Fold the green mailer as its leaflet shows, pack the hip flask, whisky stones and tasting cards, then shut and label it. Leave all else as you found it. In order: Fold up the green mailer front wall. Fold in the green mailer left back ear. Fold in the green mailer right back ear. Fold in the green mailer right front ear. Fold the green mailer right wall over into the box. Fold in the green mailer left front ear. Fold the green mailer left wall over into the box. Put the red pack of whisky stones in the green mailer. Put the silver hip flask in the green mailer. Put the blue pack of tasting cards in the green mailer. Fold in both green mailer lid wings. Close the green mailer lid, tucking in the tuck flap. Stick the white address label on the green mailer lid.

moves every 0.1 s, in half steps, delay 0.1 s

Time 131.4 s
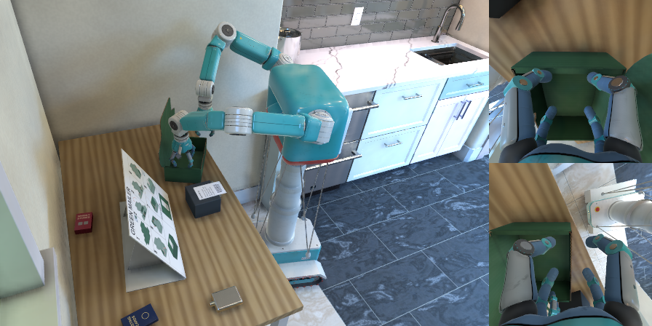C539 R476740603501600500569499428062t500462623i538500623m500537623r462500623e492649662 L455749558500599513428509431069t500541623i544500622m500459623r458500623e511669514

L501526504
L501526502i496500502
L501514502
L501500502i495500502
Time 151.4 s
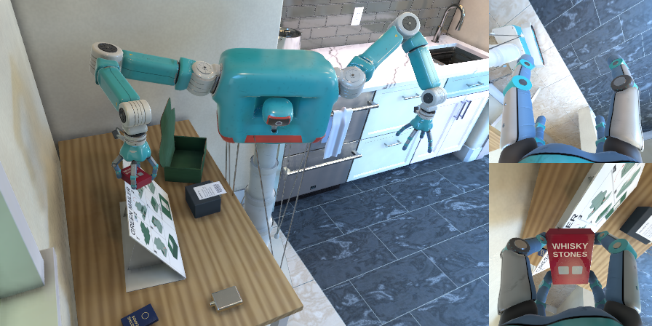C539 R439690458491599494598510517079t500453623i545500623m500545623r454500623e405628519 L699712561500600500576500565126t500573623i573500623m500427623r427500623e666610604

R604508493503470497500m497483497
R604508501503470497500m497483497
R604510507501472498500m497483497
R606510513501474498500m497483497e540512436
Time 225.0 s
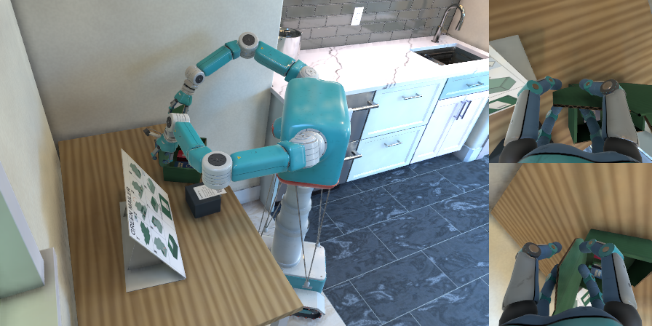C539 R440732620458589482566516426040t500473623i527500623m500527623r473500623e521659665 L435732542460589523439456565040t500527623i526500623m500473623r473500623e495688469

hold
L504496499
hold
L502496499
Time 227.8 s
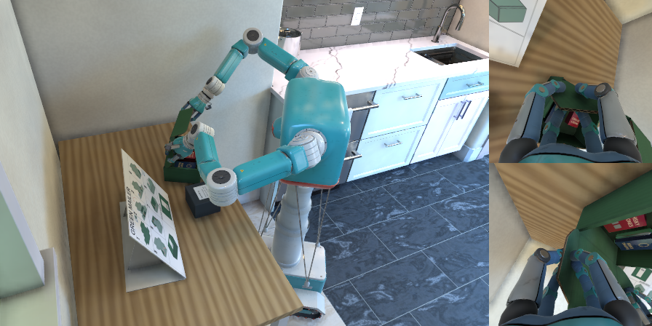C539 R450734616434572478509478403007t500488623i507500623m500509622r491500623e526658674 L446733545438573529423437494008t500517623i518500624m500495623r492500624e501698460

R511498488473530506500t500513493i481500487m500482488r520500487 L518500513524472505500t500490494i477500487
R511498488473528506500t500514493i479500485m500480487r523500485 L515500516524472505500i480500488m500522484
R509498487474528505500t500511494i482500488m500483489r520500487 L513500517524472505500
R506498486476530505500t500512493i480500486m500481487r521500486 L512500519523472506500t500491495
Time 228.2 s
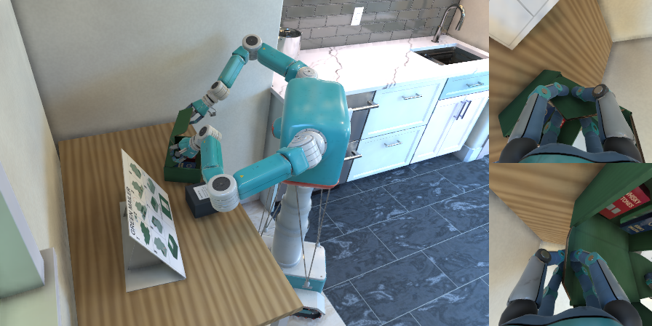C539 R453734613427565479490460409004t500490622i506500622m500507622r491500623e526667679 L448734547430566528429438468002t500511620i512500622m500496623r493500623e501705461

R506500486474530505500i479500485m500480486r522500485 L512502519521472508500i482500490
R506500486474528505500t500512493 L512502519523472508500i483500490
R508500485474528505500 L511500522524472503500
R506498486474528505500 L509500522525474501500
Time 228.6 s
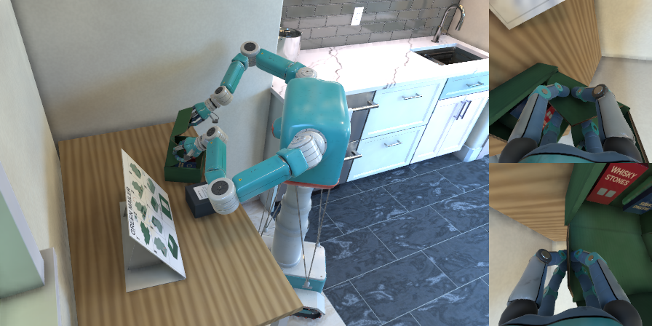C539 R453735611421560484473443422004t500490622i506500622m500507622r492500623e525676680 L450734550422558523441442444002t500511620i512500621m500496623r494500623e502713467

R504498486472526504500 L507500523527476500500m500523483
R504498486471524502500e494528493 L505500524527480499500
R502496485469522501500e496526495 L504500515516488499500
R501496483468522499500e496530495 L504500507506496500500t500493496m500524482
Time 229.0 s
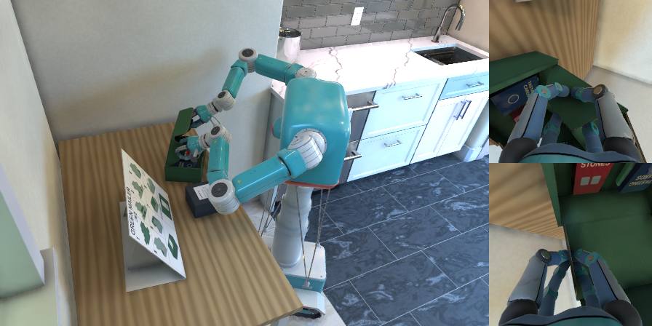C539 R454735608417555489459428444004t500491622i506500623m500508622r492500623e523684678 L451734555418554519454457423002t500510620i512500621m500495624r493500623e502721474

R501498483468522499500e496534495
R504500486471520500500e496530493 Lm499525481
R512508490484508509500t500511494i478501484m500478484r521501486 L511510503502500508500
R524520495499498517500i477501484r521501486 L521520502503500516500
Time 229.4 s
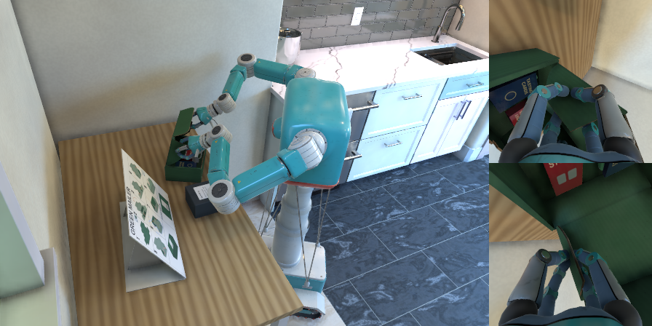C539 R454735606416553492453419465006t500490622i507500623m500509623r492500622e522689676 L451735555417553519455457422002t500510620i512500621m500495624r493500623e502722475

R529528498512492521500i477501483m500477483r521501486 L527528499497502520500
R525532501521488521500i477502483r521502486 L524530495494504521500t500494497i483500491
R521532502526486519500i477502483r521502486 L521532494487508520500m499526480
R520530503526486517500i478502483r521502486 L518532491485508519500t500495497m499526480
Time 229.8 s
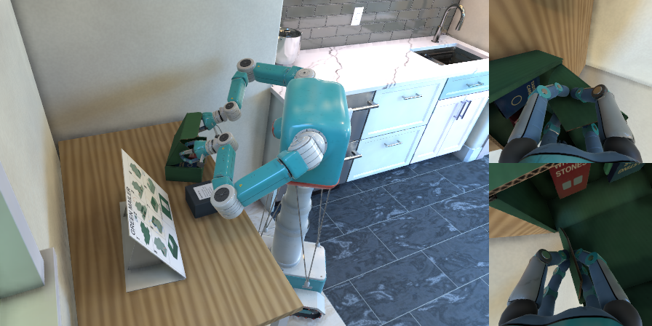C539 R458740606409541493466417457005t500490622i507500623m500508623r491500623e523696676 L456739555411542518461450422001t500510619i512500621m500495623r494500623e505727473

R511518501517490510500i478502484r521502486 L510522493489506512500
R506508498i478502484m501479485r521502486
Rt500510494i478502484r521502486 L502506499
R503502497502496499500i478502484r521502486 Li484499490m499526479
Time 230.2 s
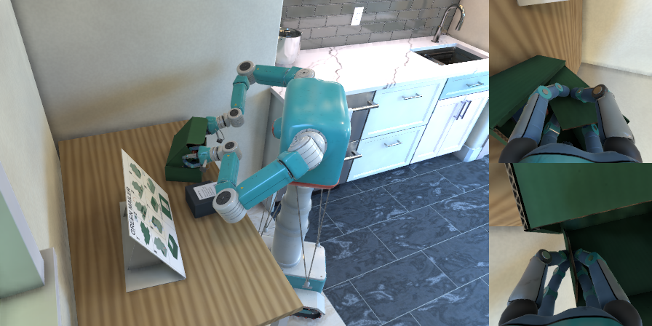C539 R461743607406534493475420445004t500491622i506500623m500508622r491500623e523698677 L458742553408534519464441428001t500509619i512500622m500495623r494500623e507728471

Ri478502483r521502486
R501500496i478502483m501479485r521503486
Ri478503483m501479485r521503486 Lt500497498i488499493m499521485r517500489
Ri478503483m501479485r521503486 Lt500499500i496500498m500508496r506500497
Ri478503483m501479485r521503486 Lt500501500i501500500m500499500r499500500
Ri478503483m501479485r521503486 Lt500502500i502500500m500498500r498500500
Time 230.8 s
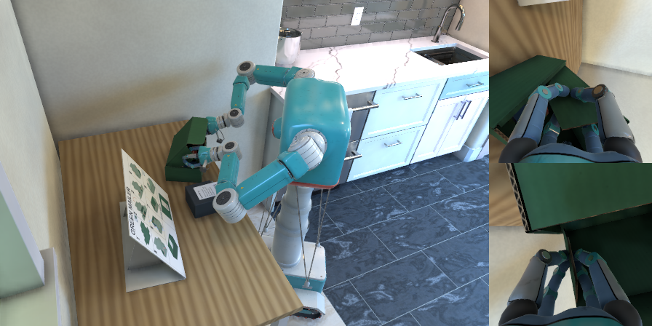C539 R461743607406533492476420445004t500491622i506500623m500508622r491500623e524699677 L458742553408534519464441428003t500510620i512500622m500494624r492500623e507728471

Ri478503483m501479485r521503486 Lt500503500i504500500m500497499r497500499
Rt500509495i478503483m501479485r521503486 Lt500504500i505500500m500496499r497500499
Ri478503483m501479485r521503486 Lt500513502i512500501m500483500r486500500
Ri478503483m501479485r521503486 Lt500516503i513500501m500484500
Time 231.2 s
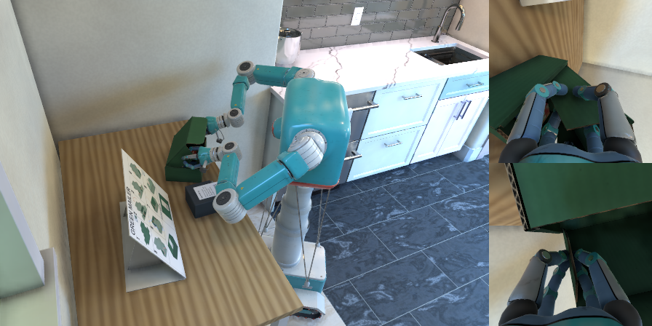C539 R461743607406533492476420445004t500491622i506500623m500508622r491500623e523698677 L458743553408535519463441428015t500517620i518500622m500488623r487500623e507728471

Ri478503483m501479485r521503486 Lt500514503i512500501m500488500
Ri478503483m501479485r521504486 Lt500503501
Ri478503483r521504486 L504498499500498500500t500496500i499500500
Ri478503483m501478485r521504486 L516498499499496498500t500495500i496500500
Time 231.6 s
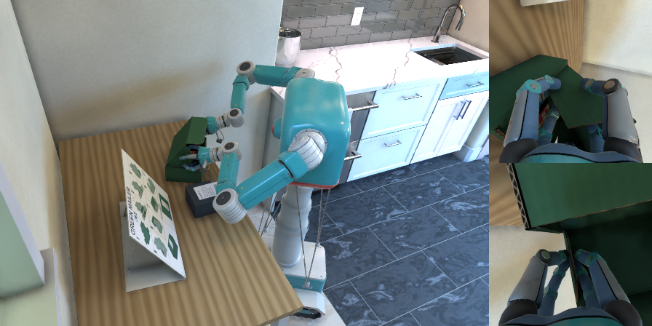C539 R461743606406533492476420445004t500491622i506500623m500508622r491500623e523698677 L458743553408535519463441428037t500527623i528500623m500477623r477500623e507729471

Ri477504483m501478485r521504486 L531500499498492499500
Ri477504483r521504486 L537500500497490497500i497500500
Ri477504483m501478484r521504486 L541500498497490497500
Ri477504483m501478484r521504486 L543498498498490494500
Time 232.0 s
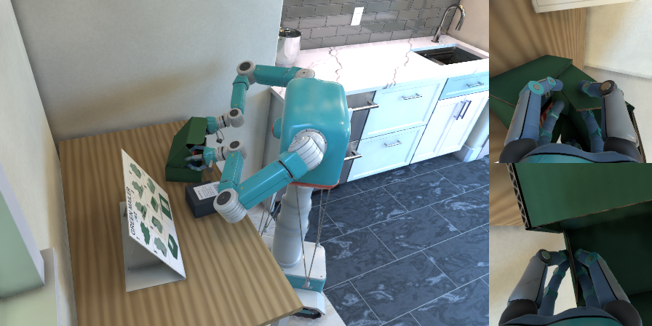C539 R461743606406533492476420445004t500491622i506500623m500508622r491500623e523698677 L464744553408537513466441427034t500524623i524500623m500476623r477500623e508731474

Ri477504483m501478484r521504486 L545498497499488490500
Ri477504483r521504486 L551496496500486485500
Rt500508495i477504482m501478484r521504485 L549494488501484483500
Ri477504482m501478484r521504485 L530492466503484476500
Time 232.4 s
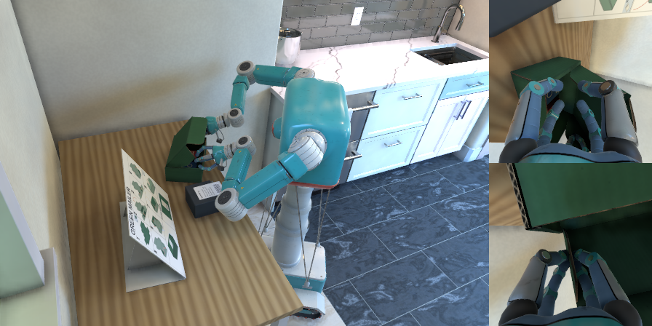C539 R461743606406533492476420445004t500491622i506500623m500508622r491500623e523698677 L476744552411546503468444423034t500524623i524500623m500476623r477500623e510736481

Ri477504483m501478484r521504486 L505488446506484469500
Rt500508496i477504483m501478484r521504486 L483472440502490464500e492474465
Ri477504482m501478484r521504486 L468452449498498459500e467434464
Ri477504482m501478484r521504486 L458430462494508452500e450410473
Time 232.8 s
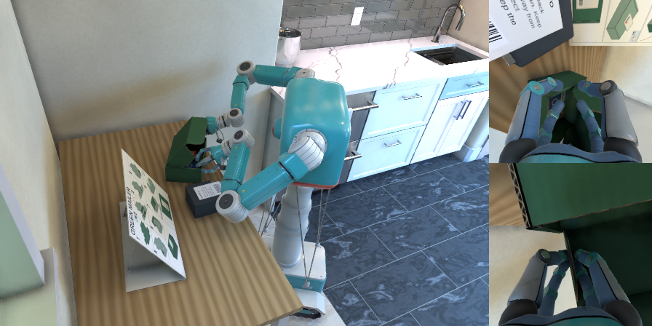C539 R461743606406533492476420444004t500490622i506500622m500507622r491500622e523698676 L473739540426568498461455420034t500524623i524500623m500476623r477500623e507730475

Ri477504482m501478484r521504486 L452416472491516446500e447394482
Ri477504482m501478484r521504486 L450412479490520445500e450378485
Ri477504482m501478484r521504486 L453414480491520448500e460370485
Ri477504482m501478484r521504486 L473446487494512466500e479418492
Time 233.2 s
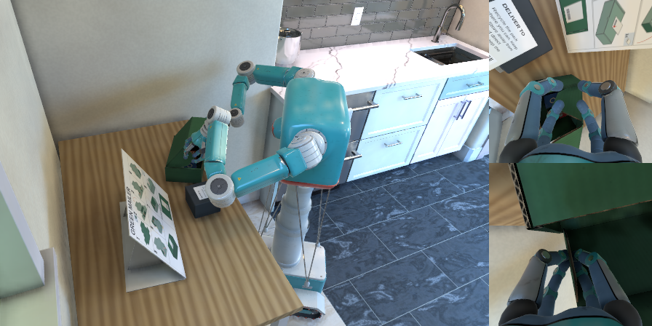C539 R461743606406533492476420444004t500490622i506500622m500507622r491500622e523698676 L464724536453588500439468428034t500524623i524500623m500476623r477500623e499712472

Ri477504482m501478484r521504486 L494478495
Ri477504482m501478484r521504486 L504498499499502498500
Ri477504482m501478484r521504486
Ri477504482m501478484r521505486
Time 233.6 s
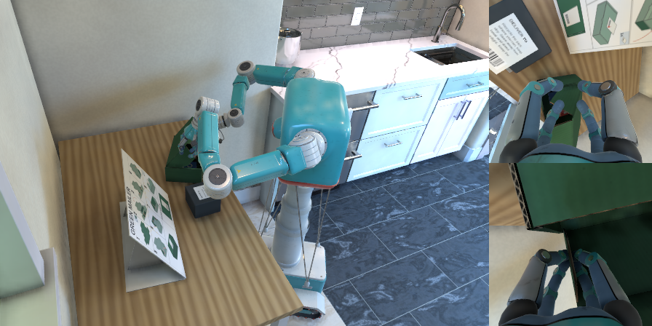C539 R461743606406533492476420444004t500490622i506500622m500507622r491500622e523698676 L462719535462593501433473431034t500524623i524500623m500476623r477500623e496702471

Ri477504482m501478484r521505486
Ri477504482m501478484r521505486
Ri477504482r521505486 L500494523501500489500t500509500i509500500m500491500r491500500e489482520
Rt500507496i477504482r521505486 L501486560501500468500t500517500i517500500m500483500r482500500e473450558
Ri477504482r521505486 L500480587499498452500t500524500i524500500m500476500r475500500e468426582
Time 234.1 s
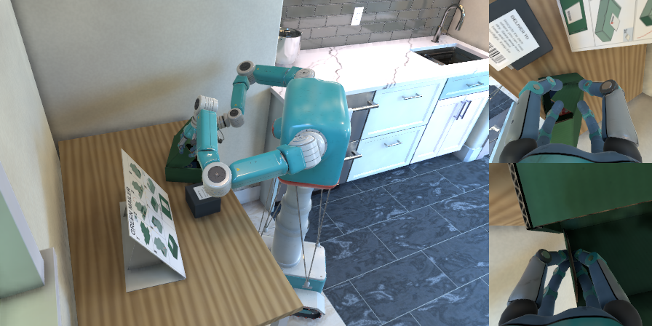C539 R461743606406533492476420444004t500490622i506500622m500507622r491500622e523698676 L463719538468595501431478431042t500528623i527500623m500473623r473500623e495700472

Ri477504482r521505486 L501478596498498451500t500526500i527500500m500473500r472500500e474420595
Ri477505482r521505486 L500480594498498451500i520500500m500480500e483424605
Ri477505482r521505486 L500484592501500452500e493436610
Rt500507497i477505482m501478483r521505486 L499494582501498460500e501452604
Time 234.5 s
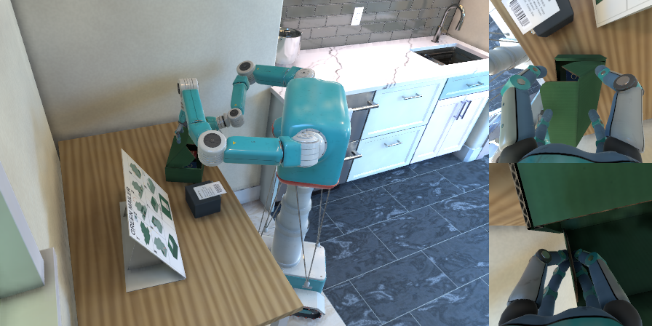C539 R461743606406533492476420444004t500490622i506500622m500507622r491500622e523698676 L463715558505600499428503430097t500556623i555500624m500446624r445500624e490684493

Ri477505482m501478483r521505486 L496508572501498468500e508472598
Ri477505482r521505486 L495522560500498477500e514494590
Ri477505482m501478484r521505486 L494530550500500485500
Ri477505481r521505486 L494530535500500487500
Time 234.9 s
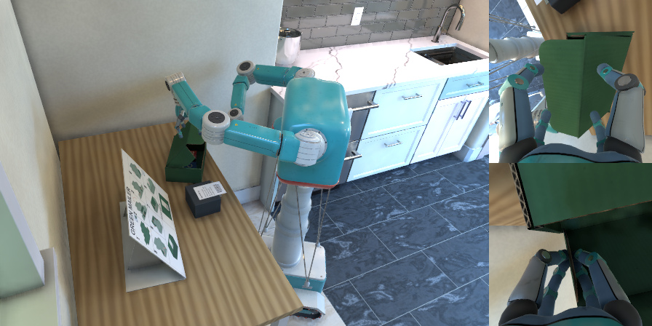C539 R461743606406533492476420444004t500490622i506500622m500507622r491500622e523698676 L463719574528596500431520430101t500558623i557500623m500443623r442500623e493678518

Ri477505481r521505486 L493528519502500485500
Ri477505482r521505486 L495520506500500485500
Ri477505482m501478483r521505486
Ri477505482m501478483r521505486
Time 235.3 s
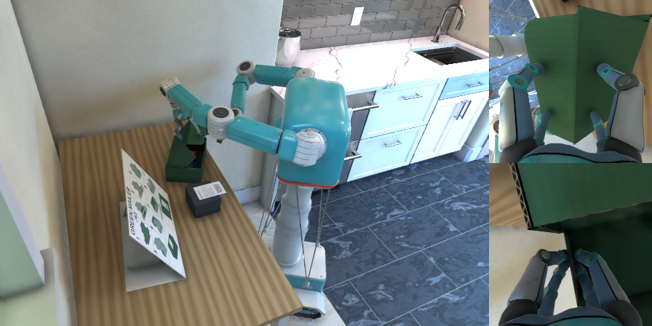C539 R461743606406533492476420444004t500490622i506500622m500507622r491500622e523698676 L462724577537593499433526430101t500558623i557500623m500443623r442500623e496680529

Ri477505482m501478483r521505486
Ri477505482r521505486
Ri477505482r521505486
Rt500503498i487502492m500488493r511503494 L502498499
Rt500501500i499500500m500499500r501500500
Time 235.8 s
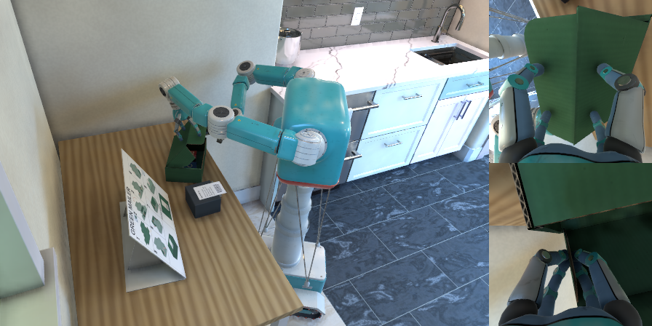C539 R461743606406533492476420444004t500490622i506500622m500508622r491500622e523698676 L462724577536593499433526430101t500558623i557500623m500443623r442500623e496680528

Rt500498500i501500500m500501500r498500500
R502502501t500497500i502500500m500502500r497500500
Rt500496500i503500499m500503499r496500500
Rt500492500i511500499m500508500r491500500
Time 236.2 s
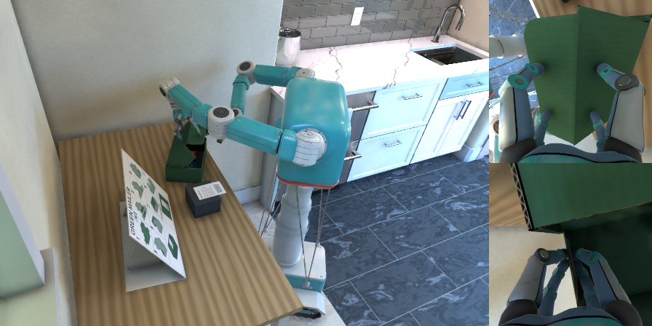C539 R461744606406534492476420444011t500487623i509500623m500511622r488500623e524698677 L462724577536593499433526430101t500558623i557500623m500443623r442500623e496680528

Rt500486500i516500500m500514500r488500500
Rt500486500i513500501m500512501
Rt500489500
Rt500494500m500503501 Lm500499500
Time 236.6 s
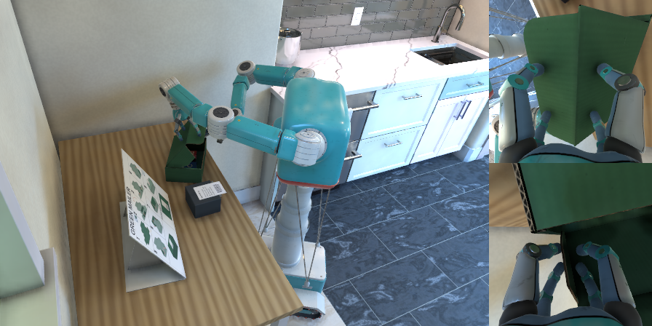C539 R461744606406534491476421444037t500472623i522500623m500523623r478500623e524698677 L462724577537593500433526430101t500558623i557500623m500443623r442500623e496680528

R511498501502500499500t500501500
R526500505503500497500t500505500e501494502 Lm500499499
R538502508507500494500t500506501
R542502507507500494500
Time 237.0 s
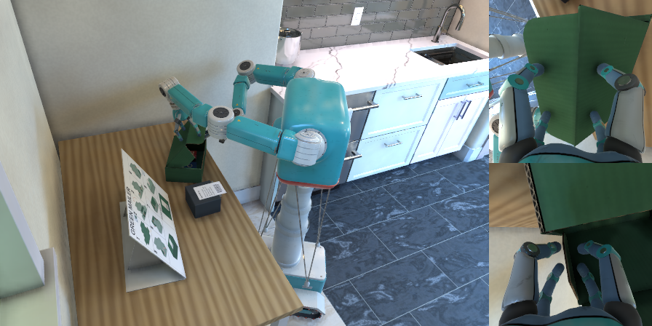C539 R464744607407536492475422443037t500473623i523500623m500524623r477500623e524698677 L462724577537593500433526430102t500558623i557500623m500442623r442500623e496680528

R545502506506504492500t500502500
R554500505504508486500
R551494510501512481500 Li501500500m500500501
R539492526499514475500e505480511
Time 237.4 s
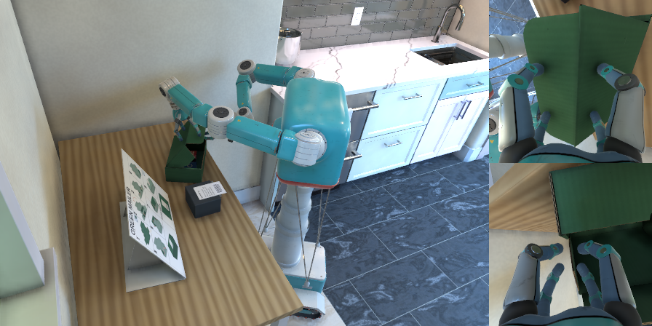C539 R474745608410544497466427441034t500476623i523500623m500524623r477500623e524697678 L462724577537593499433526430102t500558623i557500623m500442623r442500623e496680528

R521490544500512473500e514462527
R504488555504506470500e524448541 Lm500501500
R494488550507494473500e529444542
R489488534510480478500 Lm500501500
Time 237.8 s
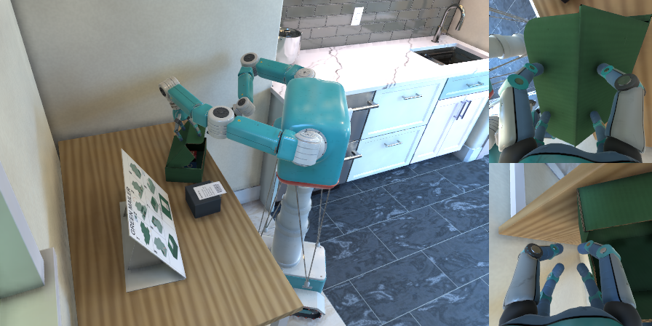C539 R478744618421561503448436443034t500476623i523500623m500524623r477500623e527690684 L462724577537593499433526430102t500558623i558500623m500442623r442500623e496680528

R487492520514470483500
R487492514514468485500
R489492512514468485500
R489490512515468487500 Lm500501500
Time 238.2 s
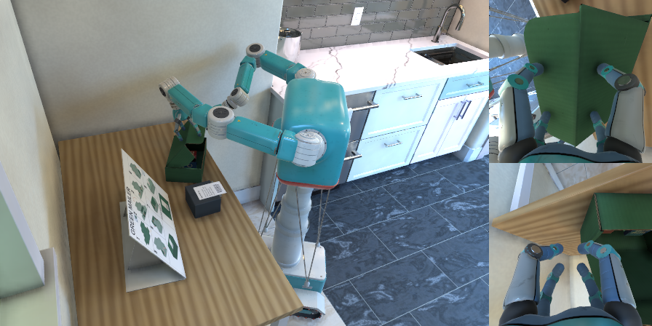C539 R475743623431572493456451425034t500476623i523500623m500524623r477500623e534678690 L462724577537593500433526430102t500558623i558500623m500442623r442500623e496681528

R490492509512474490500
Lm500502500
hold
hold
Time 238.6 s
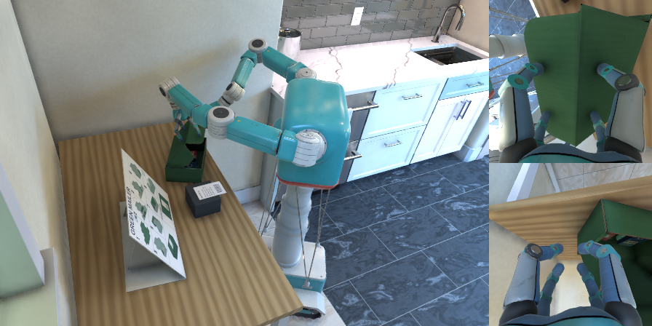C539 R473742624436576489463457418034t500476623i523500623m500524623r477500623e535675691 L462724577537593500433526430102t500558623i558500623m500442623r442500623e496681528

Lr501500500
hold
R502498499
hold
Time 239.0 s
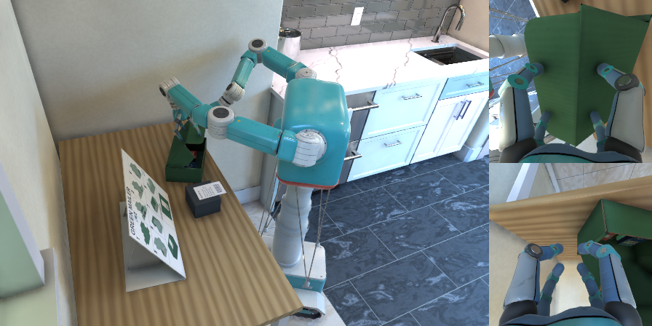C539 R473742624435576489463457418034t500476623i523500623m500524623r477500623e535675691 L462724577537593500433526430102t500558623i558500623m500442623r442500623e496681528

R502498499
hold
hold
R502498499500498500500 L506502498500500515500
L510506499500500527500
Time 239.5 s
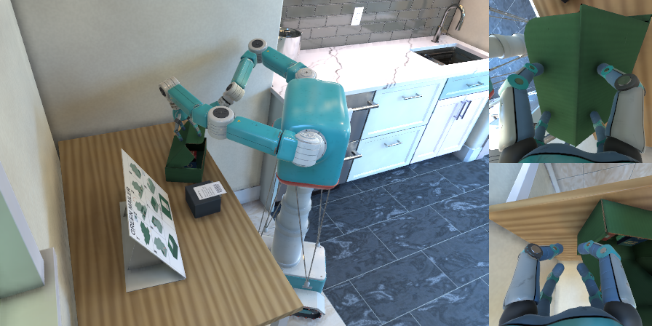C539 R473742624435576489463457418034t500476623i523500623m500524623r477500623e535675691 L462724577535594500433525430102t500558623i558500623m500443623r442500623e496681528

L513512496501498533500
L512516499500498537500e485496442
L506524500500500535500
L500528500501502531500m500500501
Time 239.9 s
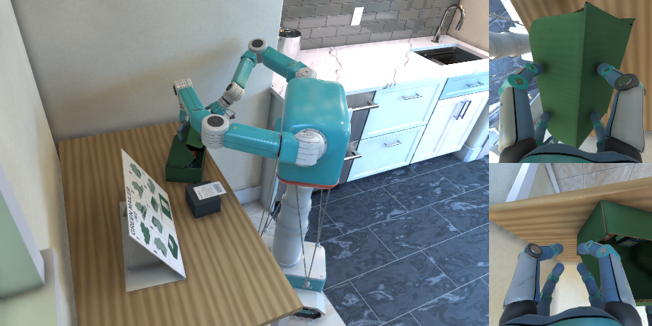C539 R473742624436576489464457417034t500476623i523500623m500524623r477500623e535674691 L463727577510599500429507429101t500558623i558500623m500443623r442500623e491681514

L494534500500500521500
L489532499
L490534501
L496536499499500504500i499500500m500502500
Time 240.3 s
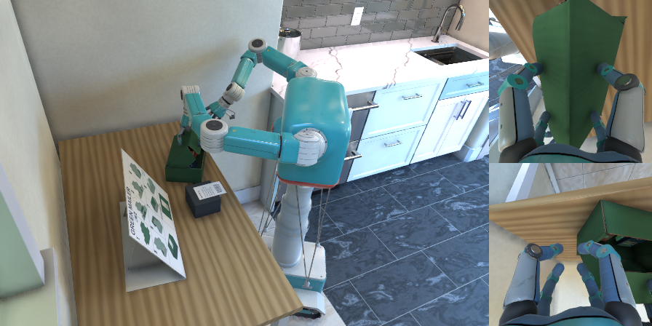C539 R474743624436576489464457417034t500476623i523500623m500524623r477500623e535674691 L461735577498600500429499430103t500558623i559500623m500441623r442500623e491684510

L498526499
hold
L500504500
L500502500500500500500m500503500
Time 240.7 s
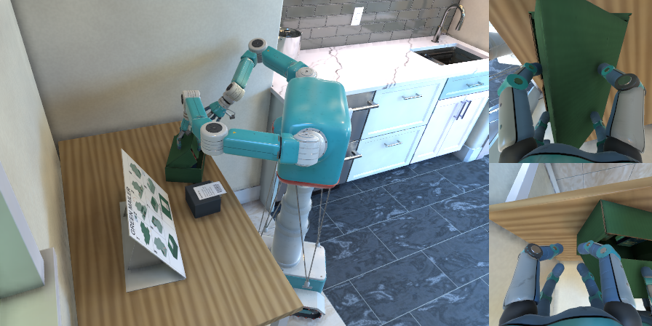C539 R474742624436576489464457417034t500476623i523500623m500524623r477500623e535674691 L461738577496600500429497430103t500558623i559500623m500441623r442500623e491686510

Li498500500m500503501
Lt500499501i499500500
L502504499500500508500t500495500m500501500r505500500
L506510498499500519500
L508516498498500523500t500494500i488500501m500511501r510500501
